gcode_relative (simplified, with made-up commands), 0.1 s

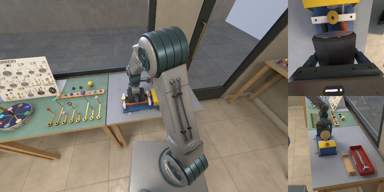R 473 220 95, -1 -1 -100, -98 -19 1, 99. Base. Camera 0 153 695, 62 1 -79, 2 -100 0

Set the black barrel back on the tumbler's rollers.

G91 G1 X0.0 Y0.0 Z0.0 A0.0 B0.0 C0.0 S89.1
